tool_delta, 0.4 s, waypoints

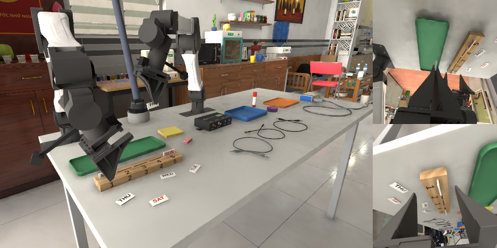R -205 290 487, 35 90 25, -60 1 80, 75. L -100 174 721, -33 91 -24, 58 0 -81, 2. Camera 1114, 0 33 94, 100 1 0

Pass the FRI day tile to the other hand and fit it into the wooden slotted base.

R502498500500500500500 L500500500500500500498
